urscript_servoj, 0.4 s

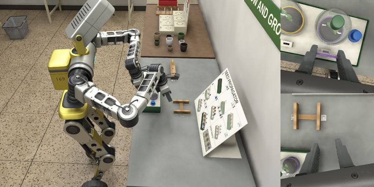R joints 82 42 -74 106 -111 89 54, 506 -158 173, 37 4 -93, 12 -99 0, 32. L joints 85 17 -94 116 62 -88 -87, 386 -8 101, 36 -5 -93, -13 -99 0, 39. Torso joints 423. Base. Camera 292 -1135 1065, 4 75 -66, 100 -7 -2
servoj([1.4234, 0.7383, -1.2853, 1.8505, -1.9395, 1.5575, 0.9403]) # right
rq_move(181) # right
servoj([1.4921, 0.2891, -1.6453, 2.0256, 1.0839, -1.5372, -1.5118]) # left
rq_move(165) # left
set_torso([0.423])
set_base([0.000, 0.000, 0.0000])

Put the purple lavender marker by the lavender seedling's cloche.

servoj([1.4735, 0.2886, -1.6645, 2.0201, 1.0563, -1.5221, -1.5072]) # left
rq_move(179) # left
set_base([0.000, 0.000, -0.0001])
